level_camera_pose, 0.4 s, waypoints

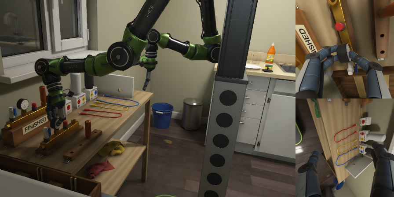R -52 329 1232, -58 80 19, -75 -61 25, 126, tips 0 -75 146, 12 74 147, -12 74 147. L -375 467 957, -13 99 11, 75 17 -63, 18, tips 0 17 143, 12 -23 147, -12 -14 144. Base. Camera 1377, 2 34 94, 100 -5 0
R487582558442580519425439525126t500500500i500500500m500500500 L406617489487599511575517437018t500500500i500500500m500500500 B500500500

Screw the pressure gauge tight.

R487582558442579519425439525126 L406617489488598512570517431002t500472485i500530486m500522489 B499500500
